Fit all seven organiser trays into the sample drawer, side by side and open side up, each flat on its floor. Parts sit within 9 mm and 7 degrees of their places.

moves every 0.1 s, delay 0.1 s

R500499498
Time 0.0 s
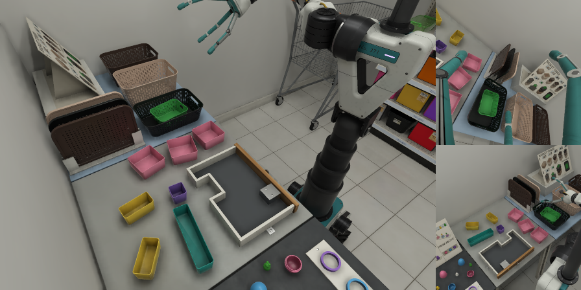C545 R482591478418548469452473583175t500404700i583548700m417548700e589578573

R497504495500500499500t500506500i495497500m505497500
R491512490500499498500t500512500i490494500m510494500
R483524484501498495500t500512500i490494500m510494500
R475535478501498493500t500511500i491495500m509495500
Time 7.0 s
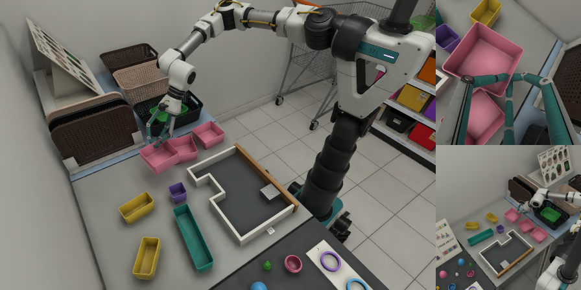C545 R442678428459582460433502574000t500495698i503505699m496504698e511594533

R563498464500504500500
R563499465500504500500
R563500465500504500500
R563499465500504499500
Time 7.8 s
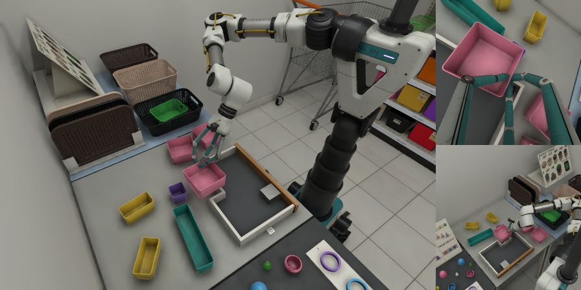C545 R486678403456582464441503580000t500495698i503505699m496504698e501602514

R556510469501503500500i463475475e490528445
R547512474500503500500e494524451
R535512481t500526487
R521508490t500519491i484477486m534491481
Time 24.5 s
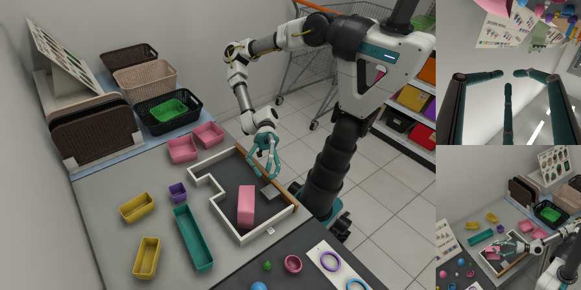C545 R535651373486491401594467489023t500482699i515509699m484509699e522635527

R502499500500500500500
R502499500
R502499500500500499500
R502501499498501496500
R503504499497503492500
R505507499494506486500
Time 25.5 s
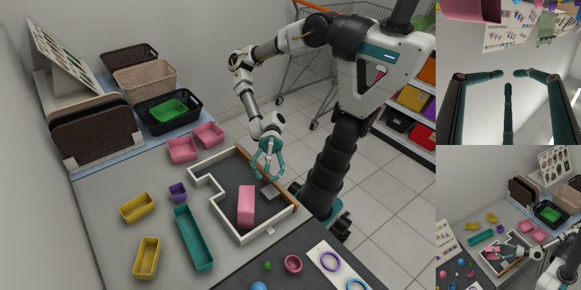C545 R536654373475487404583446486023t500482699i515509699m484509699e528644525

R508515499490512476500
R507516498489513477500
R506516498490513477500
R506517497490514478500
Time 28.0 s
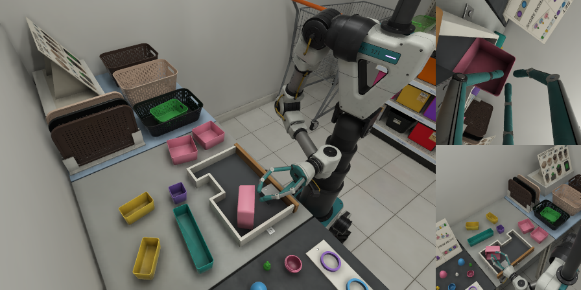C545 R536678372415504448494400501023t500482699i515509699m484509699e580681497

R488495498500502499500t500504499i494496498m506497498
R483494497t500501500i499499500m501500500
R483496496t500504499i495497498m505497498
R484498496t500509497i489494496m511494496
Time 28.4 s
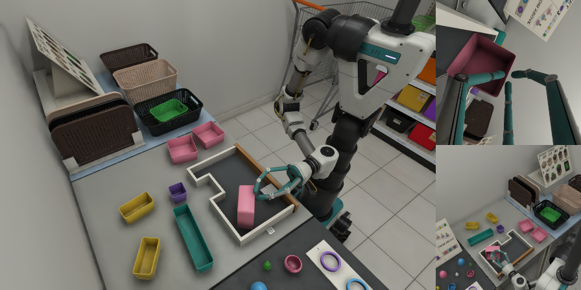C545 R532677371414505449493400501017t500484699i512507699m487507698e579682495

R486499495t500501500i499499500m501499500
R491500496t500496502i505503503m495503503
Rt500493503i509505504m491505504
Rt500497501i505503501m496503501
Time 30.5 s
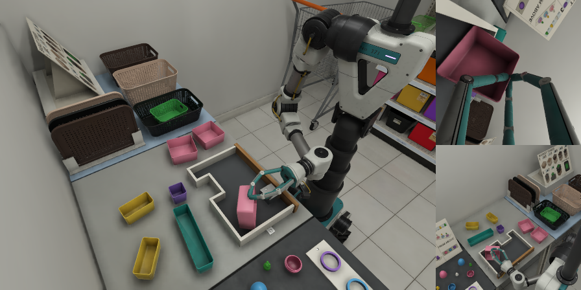C545 R527677370414505449493400501000t500495698i502504699m496504699e576681494

R499473502494505492500e510503490
R497474504492506490500
R495481505490508486500
R495486505489509483500
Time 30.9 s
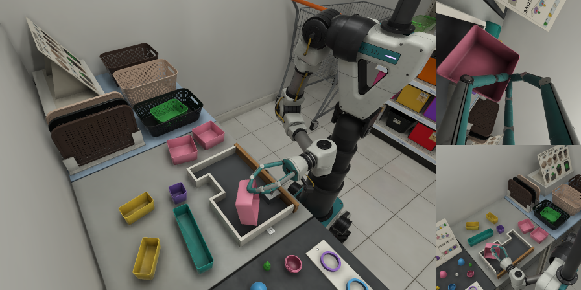C545 R526669371412511454483402509000t500494698i502504699m496504699e579682491

R495490505487510481500
R494491507487511480500
R492493508486511480500e522502479
R491495509487511480500
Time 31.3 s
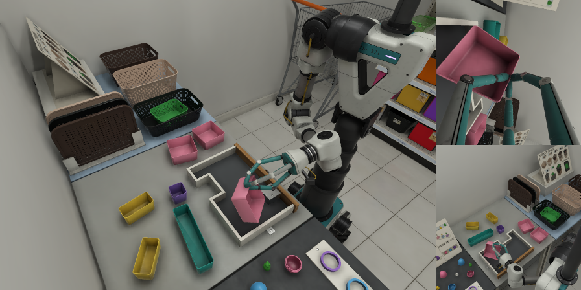C545 R523667374411526462463411526000t500494698i502504699m496504699e589684484

R490497509486511480500
R490498509486511480500
R491500509486510480500
R490502510487510480500e516498478
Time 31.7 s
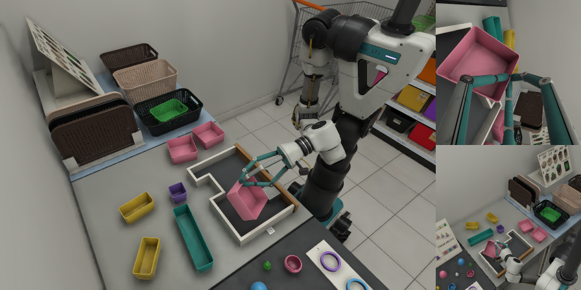C545 R519667377415542467447429546000t500494698i502504699m496504699e596684476

R489505510487510480500e514497479
R488507510487511480500e510497479
R489510510486511480500e498499485
R489511511487511480500e493500488
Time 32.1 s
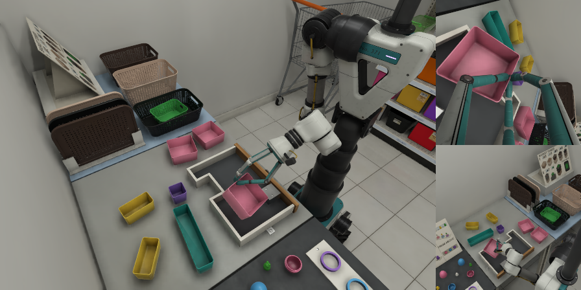C545 R516671381424557469439452563000t500494698i502504699m496504699e602683469

R488513512487511480500e496499488
R488513512487511480500e502498486
R489515511487510480500e494500492
R490514510488509482500e490501495
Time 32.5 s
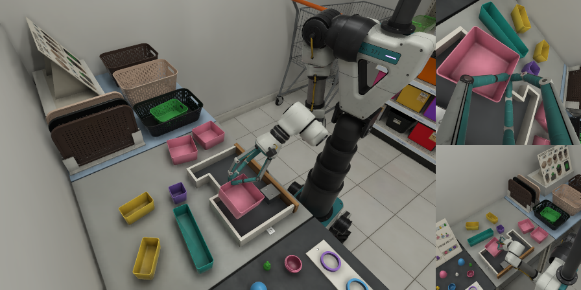C545 R512677385435569468440479577000t500495698i502504699m496504699e601682465

R491511509490508485500e492500496
R494507507493506489500
R498503504496503494500
hold
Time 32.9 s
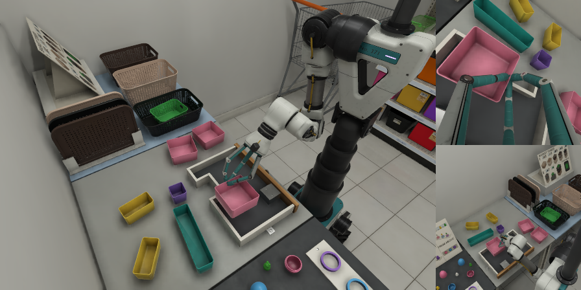C545 R509681388446576465445499584000t500495698i502504699m496504699e598682463

hold
R501499499500500500500
hold
hold
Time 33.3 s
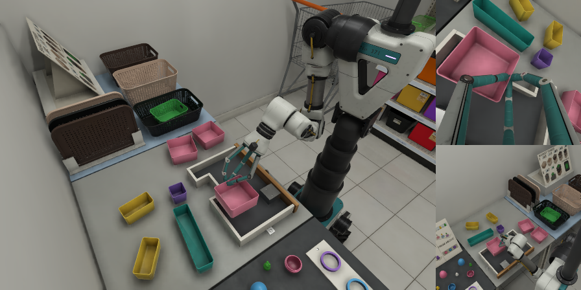C545 R509682388446577465445500584000t500495698i502504699m496504699e599682462

R501501500501499500500
R501504499502499501500
R501506499503498501500
R502507499504498501500
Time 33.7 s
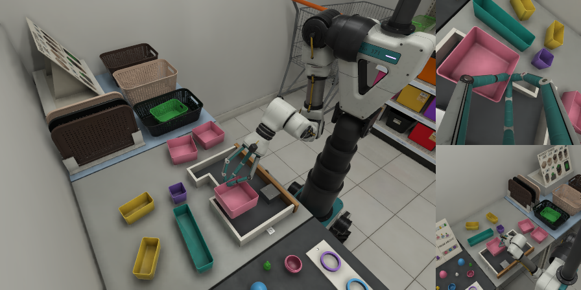C545 R509683388446577466445499583000t500495698i502504699m496504699e598682462

R502510499
R501514499
R500518500
R499519501
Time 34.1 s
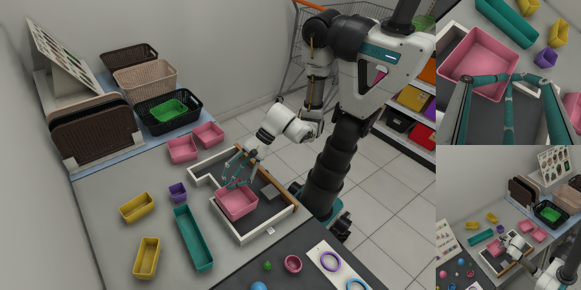C545 R509687387446578467443496582000t500495698i502504699m496504699e599683464

R499518501
R500514500e501501511
R500508500
hold
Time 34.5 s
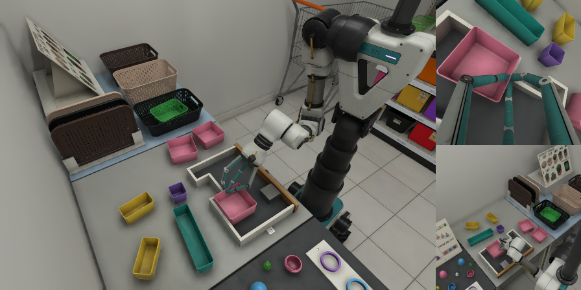C545 R508693387446578467443496582000t500494698i502504699m496504698e600683468

hold
Rt500524489i471481482m530482483
R501501500t500508497i490493495m511494496
Rt500499500i500501500m499500500
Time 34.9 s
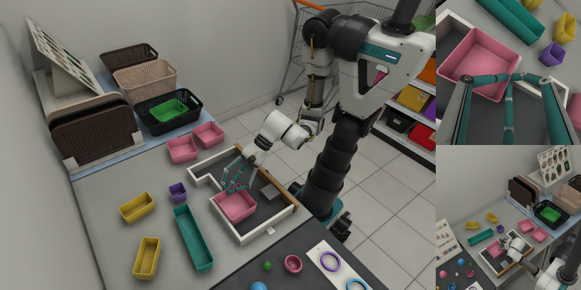C545 R508694387446578467443496582000t500494698i503504699m496504698e600683469

R500500500t500499500i501501500m499501500
R500499500t500499500i501501500m498501500
R500497500t500499499m498501500
R501492500t500495500i505503500m494503501
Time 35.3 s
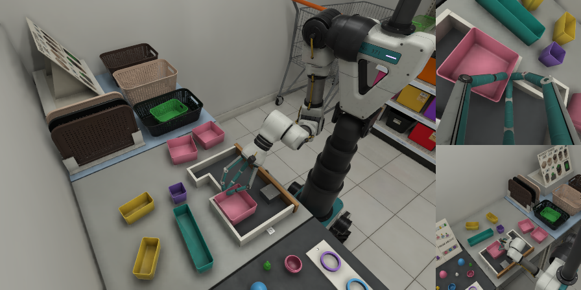C545 R508694387446578467443496582004t500491699i506506700m495505698e600683468

R501485500t500490500i509504500m489505501
R501477500t500491501i509503500m491504501
R500471499500499500500t500496501m495502501
R495469494500495500500e478500482
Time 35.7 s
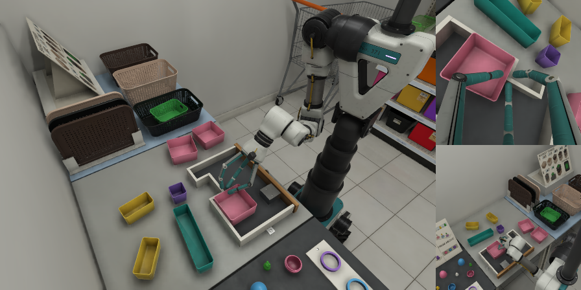C545 R508688388446578467443496582023t500481699i514509700m485509699e599683466

R489471489500489500500
R482480484501481499500
R477488480501475499500
R474495477501472499500
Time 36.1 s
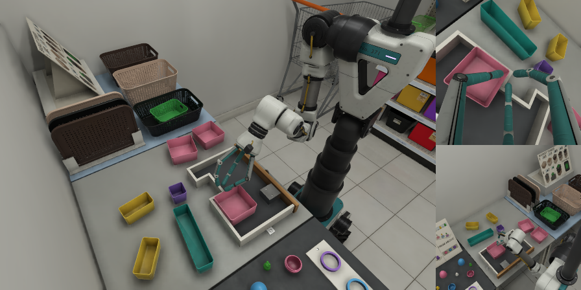C545 R504680383453578460431496572023t500482699i515509700m484509700e589683460

R472497475500471499500e445494501
R471498475500470499500
R471498475500470499500
R471498474500470498500
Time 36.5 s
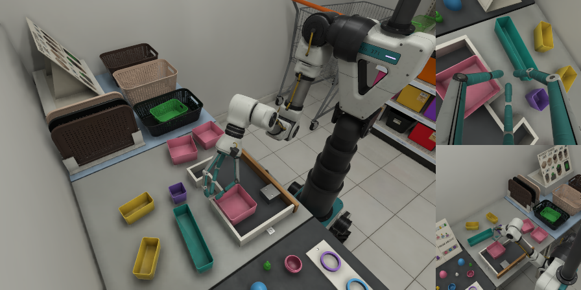C545 R494680373470579447410496544023t500482699i515509700m484509700e570681459

R471498473500470498500
R471499473500470499500
R472501473500471499500
R471503473500471499500
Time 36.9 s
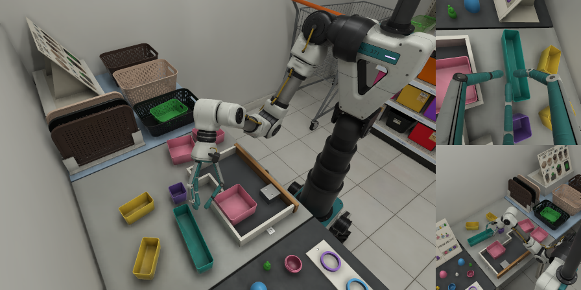C545 R485680363493580441400498508023t500482699i515509700m484509700e550674456

R471506472500471499500
R472508472500472499500
R474510474499474499500
R479509480499479499500
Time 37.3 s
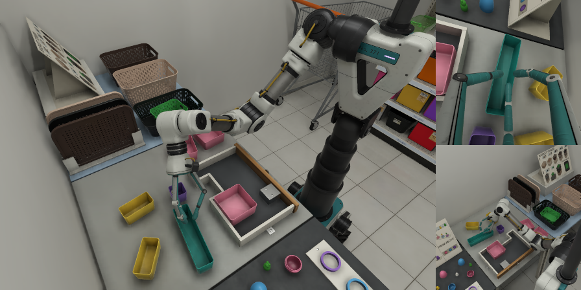C545 R476683353516580443404500473023t500482699i515509700m484509700e532661450

R485507485500484500500
R492503492
R497500497500496501500
R501499500
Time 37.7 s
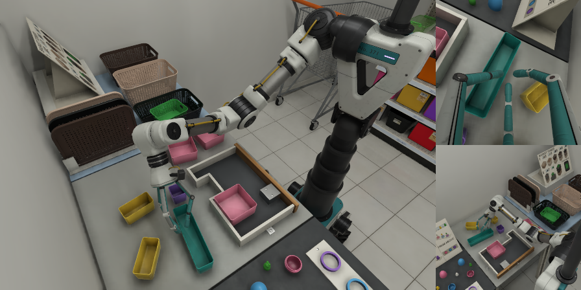C545 R471685348527580446410500456023t500482699i515509700m484509700e523649443

hold
hold
R501505500t500502500i498499500m502499500
R502512500500501500500t500504499i495496498m506496498
R502519500t500502500i499499500m502499500
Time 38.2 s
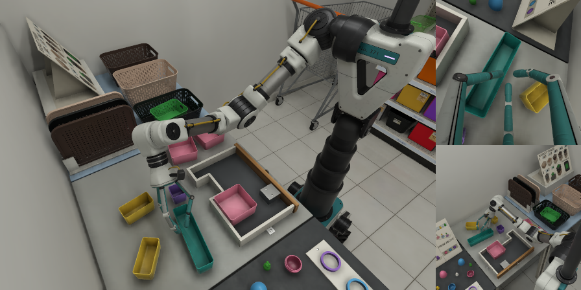C545 R471686348527580446411500455023t500482699i515509700m485509700e522649443

R502521500
R501519500
R502516500
R502509500
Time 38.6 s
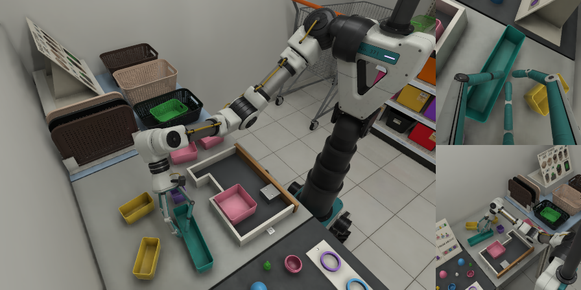C545 R471693348527580446410500456018t500484699i514508699m487508700e524651444

R502504500
hold
hold
hold
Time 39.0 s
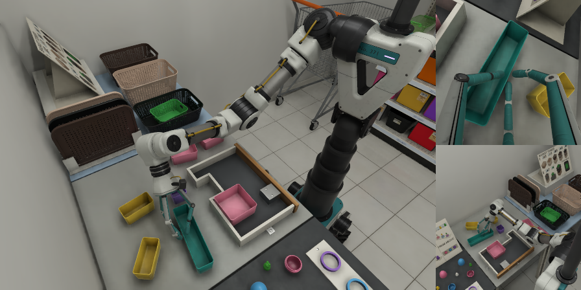C545 R471696348527580446410500456019t500484699i514508699m487508700e524651444

Rt500502500i498499500m503498500
Rt500505500i496498500m505497500
hold
Rt500505500i496498500m505497500
Rt500505500i496498500m505497500
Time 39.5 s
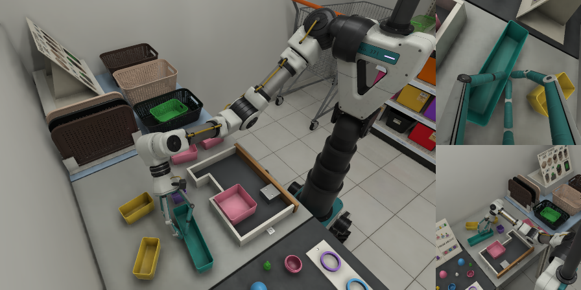C545 R471696348527580446410500456009t500489699i510506699m491505700e524651444

Rt500505500i496498500m505497500
Rt500499500i496497500m500499500
Rt500499500i496497500
Ri495497500
Rt500509497i492495496m511494496
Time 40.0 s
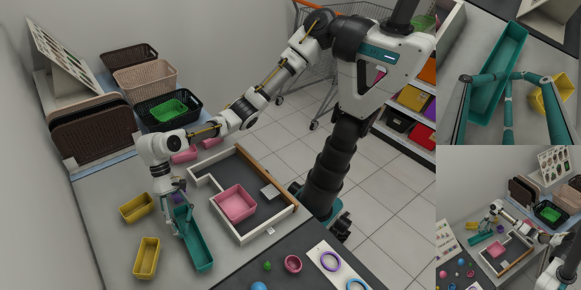C545 R471696348527580446410500456004t500489700i505504700m493504700e524651444

Rt500522491i477486487m527485487
Rt500533484i464479476m540477475
Rt500534483i462477474m541476473
Re495497505
Re491495510
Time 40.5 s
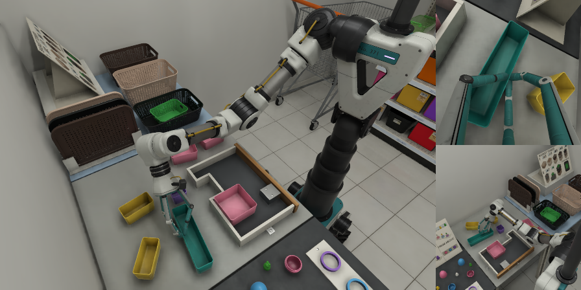C545 R471696348527580446410500456000t500493698i503503699m496503699e524651444

R501497500e488493514
R501489500e489493511
R502478501e492494507
R509463502499501500500e496498506
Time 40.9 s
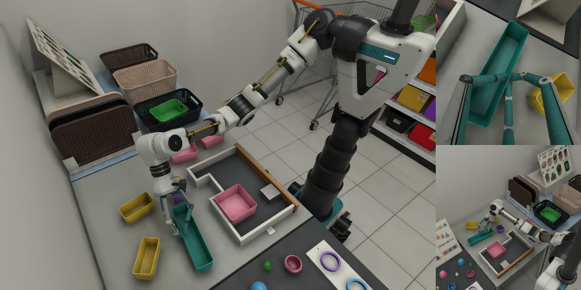C545 R471695348526580446410500456000t500494698i503503698m496503699e521650448

R516454505498502500500
R524459509499508500500
R529470513499516500500
R534482516500523499500
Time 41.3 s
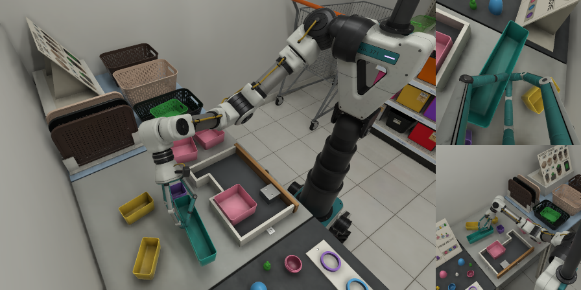C545 R475682349524579444409499459000t500494698i503503698m496503699e521652451

R538488517500527499500
R542492518500528499500
R546496518500528500500
R548498518500528500500
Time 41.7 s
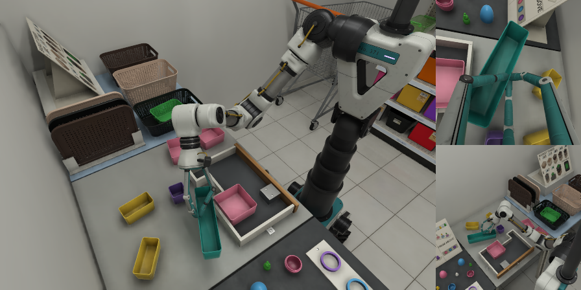C545 R486677355506579439401499489000t500494698i503503698m496503699e534665460

R550499518500528500500
R550499517499528500500
R550500516500528500500
R550499515500528500500
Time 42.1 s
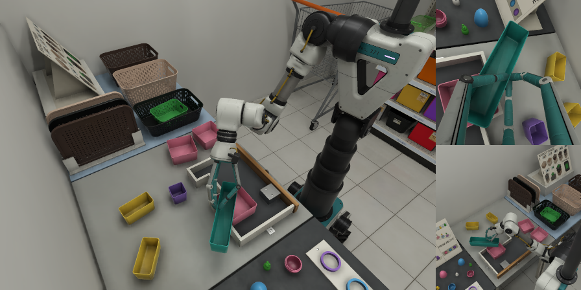C545 R502677362485579441403499524000t500494698i503503698m496503699e553676465

R550499514500528500500e561514492
R550500513500528500500e564511489
R550501512500528500500e562507489
R550502512501527500500t500531485i463477475e556503492
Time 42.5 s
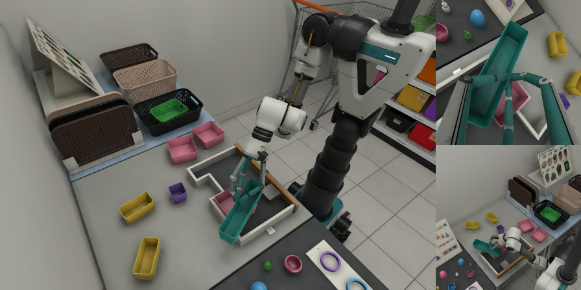C545 R518677368466579448417500555000t500494698i503503698m496503699e574682463

R548502511501526500500e551500494
R540502509501521500500e541499495
R530501506500516500500e530498496
R518501503500510500500
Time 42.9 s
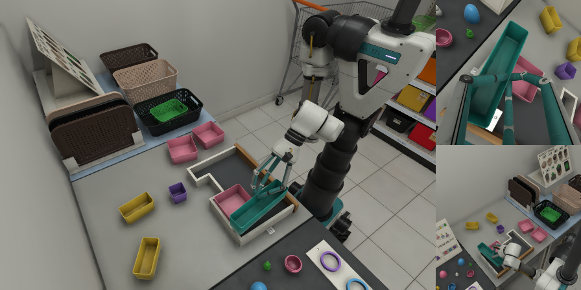C545 R534678373452579462438500578000t500494698i503503698m496503699e593682461

hold
hold
hold
R501502501500501499500
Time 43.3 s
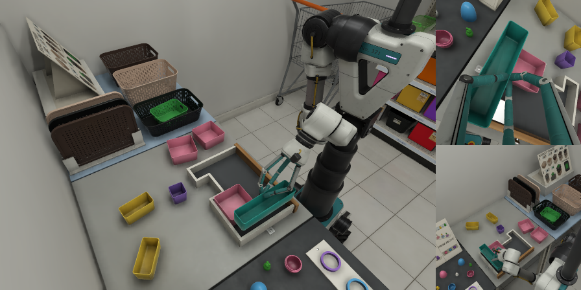C545 R538678374449579466445500583000t500494698i503503698m496503699e598682460

R501505501501502499500
R501510501
R501514500500501499500
R501518501
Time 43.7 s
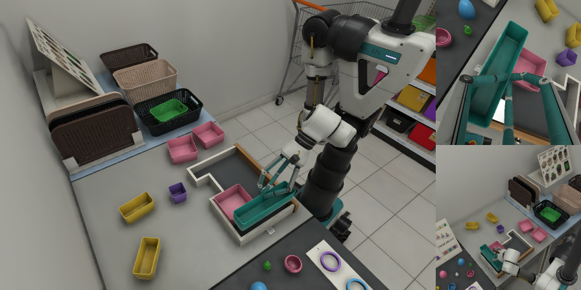C545 R538680374449580468446500584000t500494698i503503698m496503699e598682460

R502520501
R502522501e500503518
R501522500
R500519500
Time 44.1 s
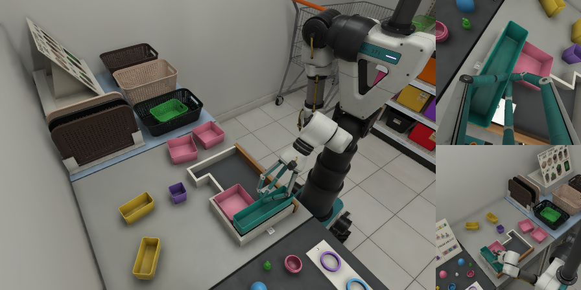C545 R538687374450580468447501585000t500494698i503503698m496503699e600683466

R501516500
hold
hold
R501500500
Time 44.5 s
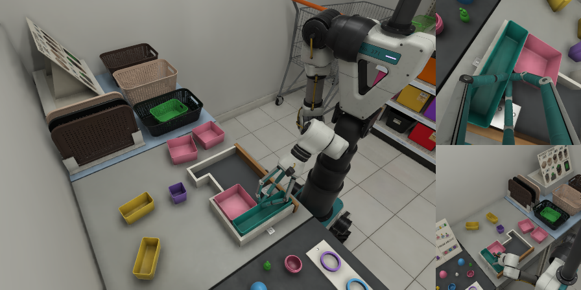C545 R538694374450580468447501585000t500494698i503503698m496503699e600683470

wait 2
Rt500524489i471482483m531481482
Rt500508497i490494495m511493495
Rt500499500i501500500m499500500
Rt500499500i501501500m499501500
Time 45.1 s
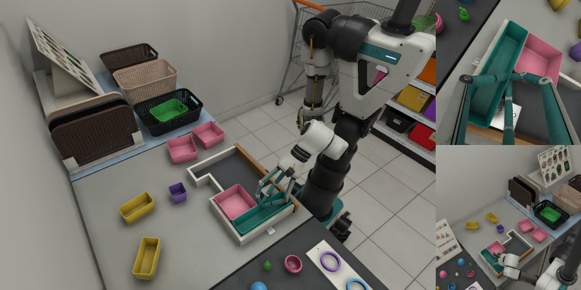C545 R537694374450580467447501585000t500493698i504504699m496503700e600683470

R501498500t500499500i501501500m499501500
R501496500t500499500i501500500m499501500
R501491500t500495500i506503500m495502500
R501484500t500489500i509504500m491504499
R501476500t500491500i509504500e496499486
